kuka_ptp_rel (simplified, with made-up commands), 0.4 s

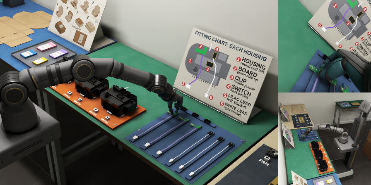R joints 26 73 -12 44 43 34 -48, 641 -284 22, 0 0 -100, 99 -13 0, 5, tips 13 25 104, 14 49 106, 6 36 56. Torso joints 552. Base. Camera -485 -1240 1079, 58 61 -55, 72 -69 -1

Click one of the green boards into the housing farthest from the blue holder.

PTP_REL {A1 0.10, A2 -11.31, A3 0.49, A4 10.94, A5 -0.59, A6 1.13, A7 -2.11}
GRIP(0.0)
SET_thumb({thumb_x 0.4, thumb_y 2.2, thumb_z -1.3})
SET_index({index_x 0.3, index_y -2.5, index_z -0.5})
SET_middle({middle_x 0.0, middle_y 0.5, middle_z -1.3})
